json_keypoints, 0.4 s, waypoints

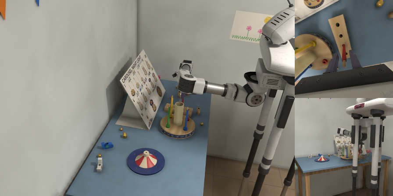R 629 -271 935, 1 9 -100, -14 -99 -9, 34. Base. Camera 508 1432 1912, 18 -84 -51, -97 -23 3
{"arm": {"points": [628.2, -281.7, 1054.1, 632.9, -244.0, 937.2, 625.6, -297.0, 932.2]}, "base": [0.0, 0.0, 0.000]}

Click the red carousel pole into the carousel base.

{"arm": {"points": [628.6, -280.9, 1054.5, 631.3, -258.8, 936.1, 628.2, -280.8, 934.0]}}
